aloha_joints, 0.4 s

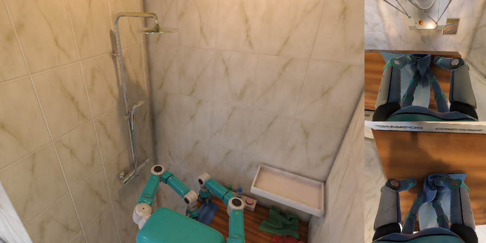R joints 96 8 -70 59 -95 96 24, 490 51 32, 1 -9 -100, -70 -71 6, 41, tips 0 -32 123, 33 0 123, 0 22 127, -6 0 123. L joints 94 40 -77 129 -90 78 -118, 300 58 32, 1 -10 -99, -70 71 -8, 40, tips 0 32 123, 32 0 124, 0 -22 127, -9 0 124. Torso joints 329. Base. Camera -615 -357 1357, 77 42 -49, 47 -88 0
[1.638, 0.707, -1.346, 2.260, -1.567, 1.364, -2.051, 0.32, 0.000, 0.032, 0.123, 0.032, 0.000, 0.124, 0.000, -0.022, 0.127, -0.009, 0.000, 0.124, 1.678, 0.138, -1.227, 1.029, -1.653, 1.677, 0.418, 0.32, 0.000, -0.032, 0.123, 0.033, 0.000, 0.123, 0.000, 0.022, 0.127, -0.006, 0.000, 0.123, 0.329, 0.000, 0.000, 0.000]

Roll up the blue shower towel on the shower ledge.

[1.726, 0.608, -1.350, 2.166, -1.463, 1.467, -2.037, 0.18, 0.000, 0.032, 0.123, 0.032, 0.000, 0.124, 0.000, -0.011, 0.124, -0.005, 0.000, 0.122, 1.632, 0.268, -1.165, 1.198, -1.635, 1.619, 0.448, 0.19, 0.000, -0.032, 0.123, 0.032, 0.000, 0.123, 0.000, 0.011, 0.124, -0.006, 0.000, 0.122, 0.329, 0.000, 0.000, 0.000]
